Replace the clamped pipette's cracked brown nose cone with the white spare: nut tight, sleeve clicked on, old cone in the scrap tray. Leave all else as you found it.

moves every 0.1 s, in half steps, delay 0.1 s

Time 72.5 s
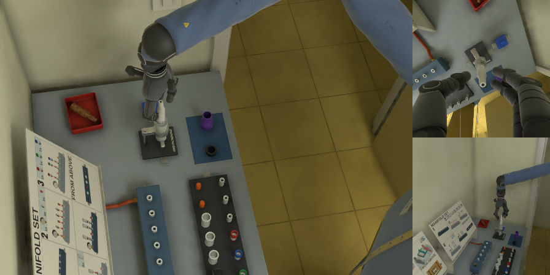C561 R487886488504600503538496592044t500466677i515533678m485533678e583767516

R576456486499502503500e562470539
R598496486499504503500e569494558
R604526485496504502500e565516562
R599550483496502502500e555530560
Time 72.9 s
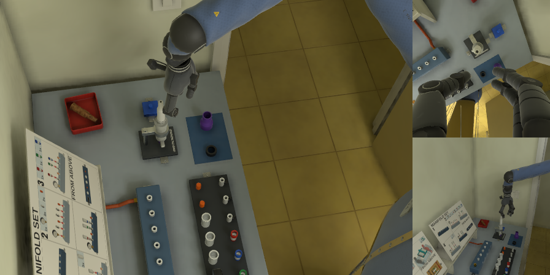C561 R503879485502600503540497592046t500465677i515533678m485534678e595759523

R590564482498502501500e546538554
R577578483498502501500e530548546
R564590487498502501500e519558542
R544598491e505562533
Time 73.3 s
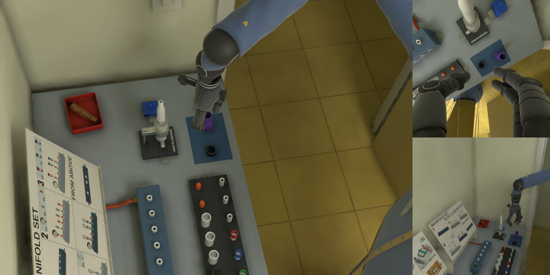C561 R521894482500600501541499591046t500465677i515533678m485534678e605766534

R527606493e487568521
R514606497e480568515
R506600498498500501500e478566509
R503580497
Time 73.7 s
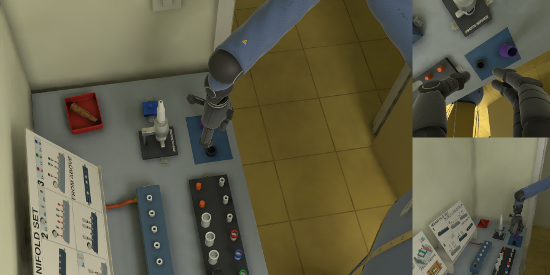C561 R526917481501600501542499591046t500465677i515533678m485534678e603779538

R503558497
R501530497
hold
hold
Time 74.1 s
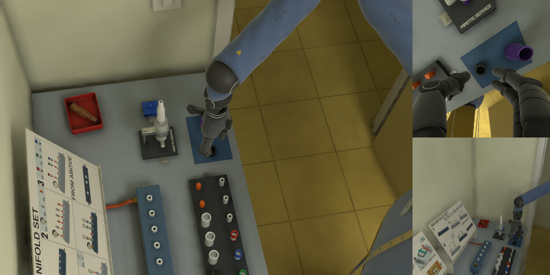C561 R527928481500600500542500591046t500465677i515533678m485534678e600787539

hold
hold
R499520498t500505500i500496500m500496500
R499540498i500495500
R499544498t500505500m500495500
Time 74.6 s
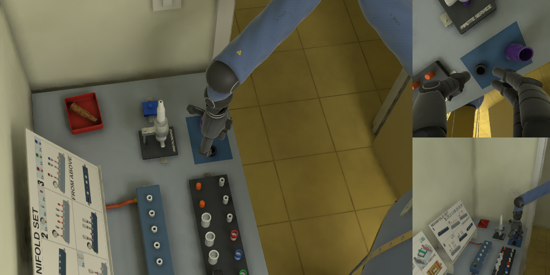C561 R527929481500600500542500591044t500466677i515533678m485533678e600788539

R499536498t500505500i500495500m500496500
R501524497t500505500i500495500m500496500
R501514497t500505500i500495500m500496500
R501504497t500505500i500495500m500496500
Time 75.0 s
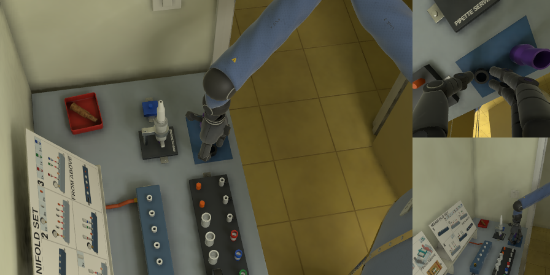C561 R526938481500600500542500591031t500473677i515526678m485527678e597794539

R501500497t500505500i500495500m500496500
Rt500501500i500499500m500500501
Rt500512495i500492497m500492497
R502496499t500523490i500484494m500483494
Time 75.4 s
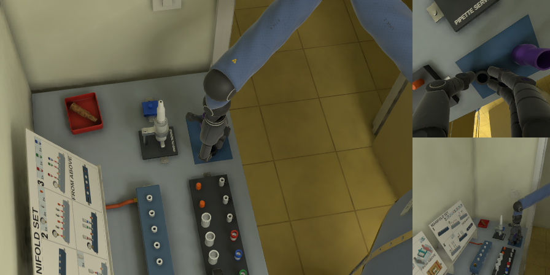C561 R526939481500600500542500591026t500476677i515523678m485525678e597795539

R502474499t500530486i500477491m500477491
R499446498e507466495
R492420497500496500500i500477491m500476491
R482404499500490500500
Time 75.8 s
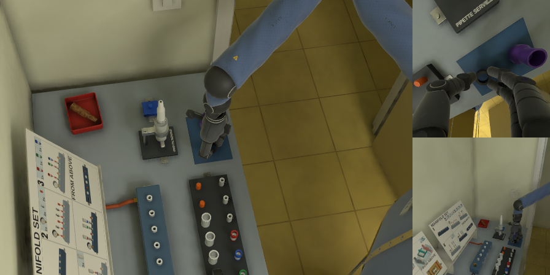C561 R526934482500600500542500591021t500479676i515522678m485524678e599791539

R468400502502484499500
R457400505502478499500e497440477
R450402505499474498500e492438471
R451400507499474498500
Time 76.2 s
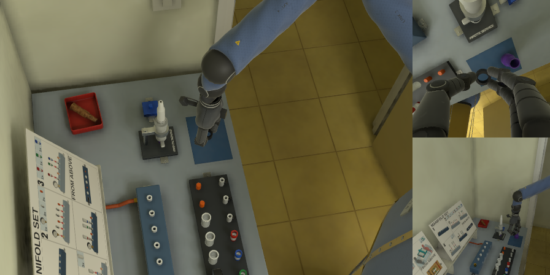C561 R520914482499600500531500595021t500479676i515522678m485524678e600778536

R452400505500476500500
R450400505502476499500
R449404508502474499500
R442408507500474500500
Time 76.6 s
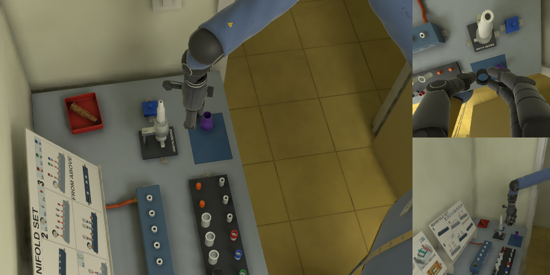C561 R509893485500600500513500599021t500479676i515521678m485524678e600765530

R432426509500476500500
R424448510500476500500e454476447
R430474509502482499500
R447490507503488501500
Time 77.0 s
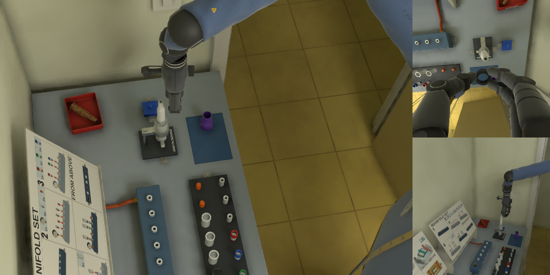C561 R495878487500600499494501600021t500479676i515522678m485524678e594757521

R473498503501494502500
R491498499
hold
hold
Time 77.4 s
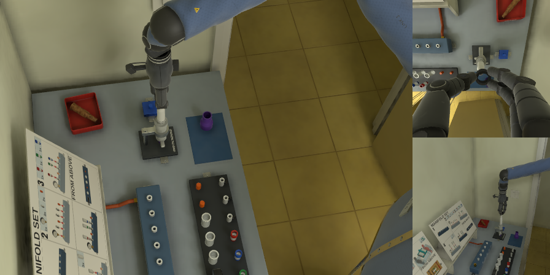C561 R487877489500600500489500599021t500479676i515521678m485524678e589757516

hold
hold
R501512493
R502530488
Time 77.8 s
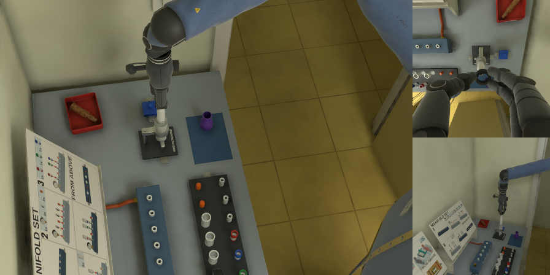C561 R487877488500600500489500599021t500479676i515521678m485524678e589757516

R502550490
R500562496
R501570497
R499570498
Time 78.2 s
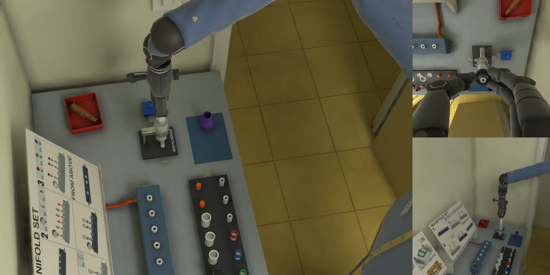C561 R487887487500600500489500599021t500479676i515521678m485524678e586763518

R501560497
R501548497
R503534497
R503526497
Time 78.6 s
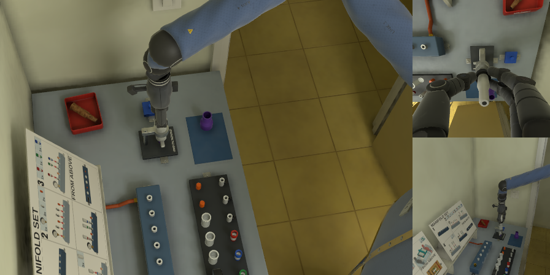C561 R487900487500600500489500599021t500479676i515521678m485524678e583771519

R501514497
hold
hold
hold
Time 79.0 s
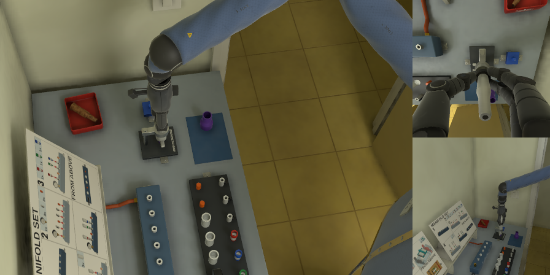C561 R487904487500600500489500599021t500479676i515521677m485524677e583773520

R501502497500524500500
R498502496500552500500
R497502497500576500500e496530510
R497502497498592501500
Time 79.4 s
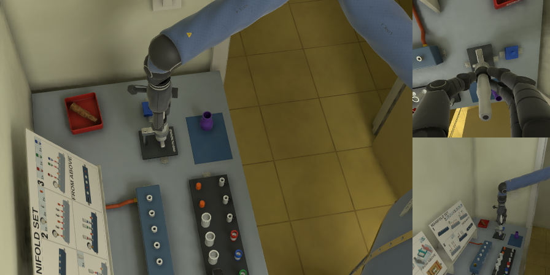C561 R487904487500600501514499599021t500479676i515521677m485524677e583775520

R497502497498600501500
R497502499500602500500
R497502499500602500500
R497502499500602500500e498538512
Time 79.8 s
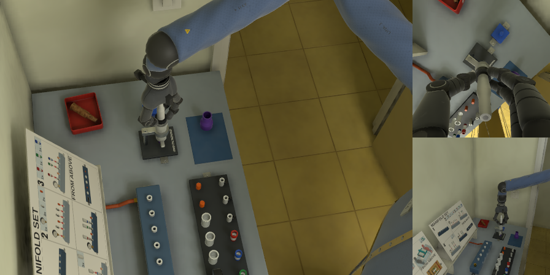C561 R487904488500600500576499565021t500479676i515521677m485524677e583781524

R497500499501602502500
R497500499501602502500
R497502499499602503500
R498500501501602502500e499532509
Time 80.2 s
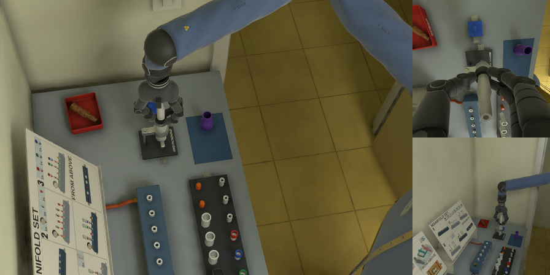C561 R487904489500600500600500496021t500479676i515522677m485524677e583788526

R500500500500602500500
R499500498500602500500
R499500498501602502500
R499500498501602502500e501528508
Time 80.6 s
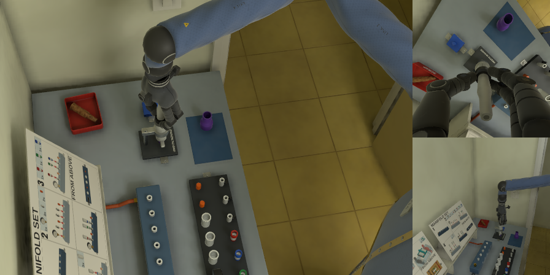C561 R487904490501600500570499429021t500479676i515522677m485524677e584794528

R500500500501602502500
R499500498501598502500e500522504
R501500497501592502500e500500500
R501500497500592500500e499494498
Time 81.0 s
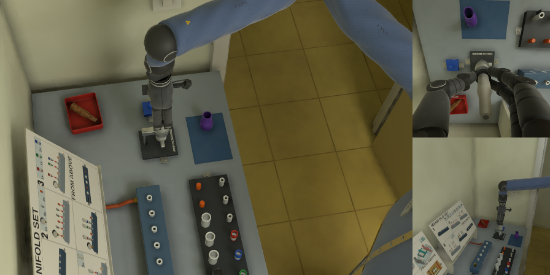C561 R488904490500600500506500400021t500479676i515522677m485523677e585799530

R501500497500594500500
R501500497502596499500e499518503
R501500497503594501500e496494495
R500500496503592501500
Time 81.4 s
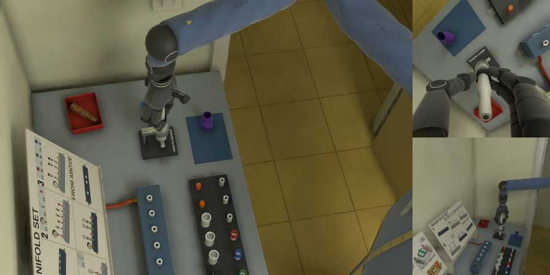C561 R488904489500600500441500419021t500479676i515522677m485523677e585799531

R500500496500590500500e498512501
R500500496500590500500e498512501
R500500496500590500500e492492492
R500500496500594500500
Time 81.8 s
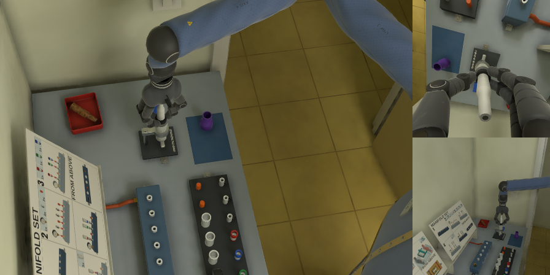C561 R489904489500600500404500472021t500479676i515521677m485523677e585799531

R500500496500596500500e495510498
R500500496500584500500e493498494
R500500496502566499500e494478490
R501500497500540500500e494478490
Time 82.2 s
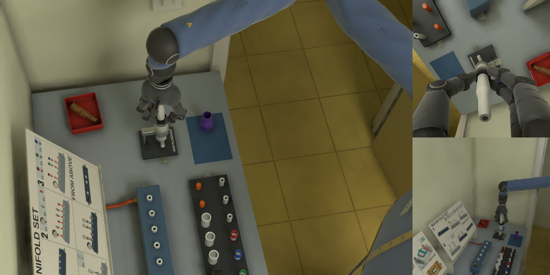C561 R488904488500600500406500534021t500479676i515521677m485523677e585798530

R501500497500518500500
hold
hold
Rt500523490i500481493m500479492e496496495
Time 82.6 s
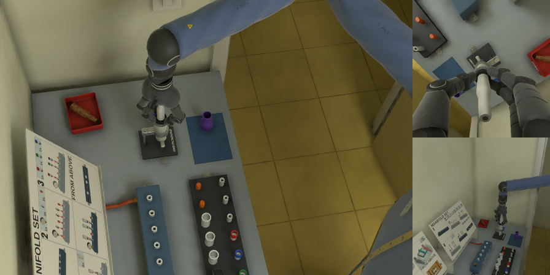C561 R488904488500600500411500546021t500479676i515521677m485523677e585794530

Rt500510496i500492497m500491497
Rt500499500i500501500m500501500e496494495
R502500499499494498500t500498500i500502500m500502500
R502500499500474500500t500498500i500503500m500503500
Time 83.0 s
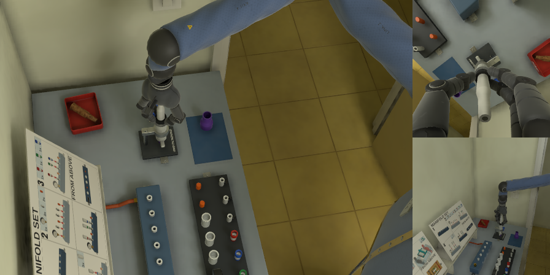C561 R488904488500600500411500546024t500477676i515523677m485525677e585792529

R501500497500450500500t500497500i500503500m500503500
R501496497500426500500t500494500i500505500m500505500e496482491
R501496497500408500500t500494500m500502500
R500496496500402500500
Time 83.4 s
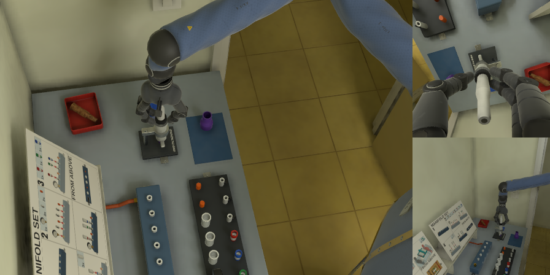C561 R488905488500600500400500505034t500472676i515527677m485529678e585789528

R499496498500400500500e491474484
R499496498500400500500
R501496497500400500500
R502498499500400500500e493472483
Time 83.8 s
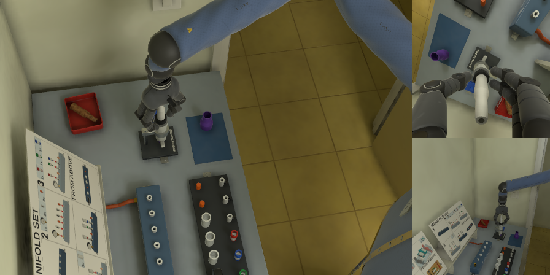C561 R488904488500600500423500436038t500469676i515529678m485529678e584783525

R502498499500400500500
R499496498500400500500
R501498497500400500500e491472478
R499496498501398502500
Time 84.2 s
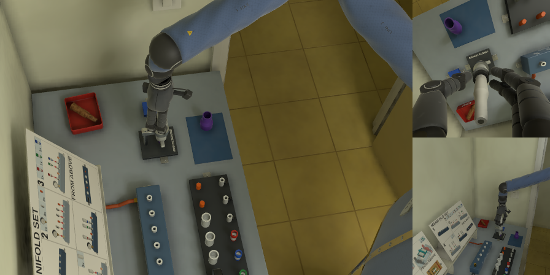C561 R488905488500600500487500401038t500469676i515529678m485529678e583777522

R501496497501398502500
R501496497500396500500e489470474
R499498498500394500500
R499496498500396500500
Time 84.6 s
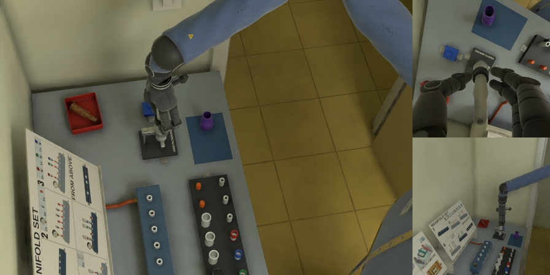C561 R488905488500600500560500420038t500469676i515529678m485529678e583769517

R501498497500396500500e489470468
R501496497500394500500
R501496497500394500500
R499496498500396500500e487470462
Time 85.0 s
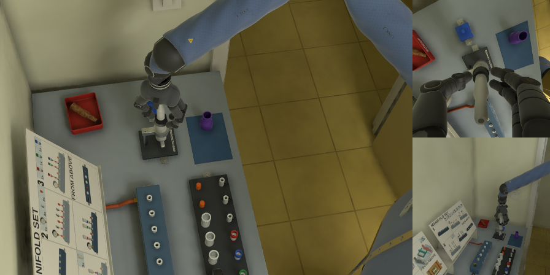C561 R488905488500600500599500485038t500469676i515529678m485529678e581761510

R499498498500394500500
R499496498500392500500
R501498497500394500500
R500496500500400500500e493492483
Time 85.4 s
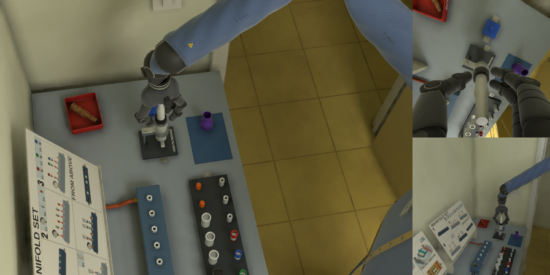C561 R487905488501600500580499560038t500469676i515529678m485529678e579753502

R501498497500404500500e496506502
R500498500498404501500e498510505
R501498497500410500500e496512506
R501498497500424500500e498520516
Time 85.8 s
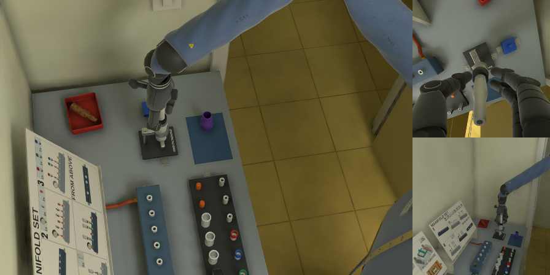C561 R487905489500600500520500598038t500469676i515529678m485529678e579751500

R500496496500446500500e499522520
R501498497500474500500
hold
hold
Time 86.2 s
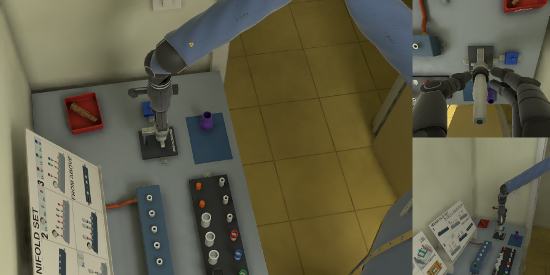C561 R487905489500600500488500599038t500469676i515529678m485529678e579753502

Rt500502500i500499500m500499500e496518510
Rt500504500i500496500m500496500
hold
Rt500499500i500496500m500496500
